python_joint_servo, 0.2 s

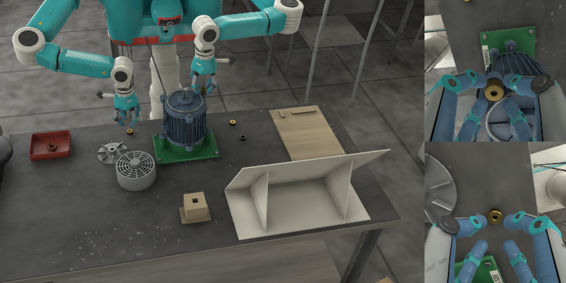R joints 61 47 -79 115 67 -79 -38, 361 -173 62, 0 0 -100, -49 87 0, 30, tips 0 -22 123, 22 0 123, 0 22 123, -22 0 123. L joints 81 37 -68 101 -93 92 120, 424 83 223, 0 -1 -100, 77 64 -1, 30, tips 0 22 123, 22 0 123, 0 -22 123, -22 0 123. Torso joints 467. Base. Camera 1606 -150 1118, -71 16 -69, 19 98 4
right.servo_j([1.068, 0.827, -1.386, 2.005, 1.176, -1.380, -0.670])
right.gripper.move(0.030)
right.move_thumb(0.000, -0.022, 0.123)
right.move_index(0.022, 0.000, 0.123)
right.move_middle(0.000, 0.022, 0.123)
right.move_ring(-0.022, 0.000, 0.123)
left.servo_j([1.417, 0.641, -1.192, 1.771, -1.617, 1.610, 2.086])
left.gripper.move(0.030)
left.move_thumb(0.000, 0.022, 0.123)
left.move_index(0.022, 0.000, 0.123)
left.move_middle(0.000, -0.022, 0.123)
left.move_ring(-0.022, 0.000, 0.123)
torso.move(0.467)
base.move(0.000, 0.000, 0.000)

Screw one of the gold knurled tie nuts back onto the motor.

right.servo_j([1.066, 0.826, -1.388, 2.003, 1.174, -1.378, -0.671])
right.gripper.move(0.031)
left.servo_j([1.422, 0.639, -1.200, 1.768, -1.612, 1.612, 2.567])
left.move_ring(-0.021, 0.000, 0.123)
torso.move(0.468)
